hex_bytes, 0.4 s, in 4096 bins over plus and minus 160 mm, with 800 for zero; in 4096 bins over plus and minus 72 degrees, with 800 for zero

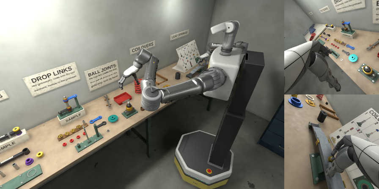R 672 908 1767, 0 100 0, -100 0 4, 14, tips 16 29 122, 18 72 124, 6 47 80, -11 43 71. L -116 618 956, 0 100 -1, 94 0 33, 104, tips 9 10 133, 25 -112 135, 6 -113 135, -11 -113 131. Base. Camera 987, -3 60 80, 100 5 0

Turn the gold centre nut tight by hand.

81481080A7FE7FD29FDD18008008008008008008008008008008008008067FF802800800800000800800800800800800800800800800800800800800800
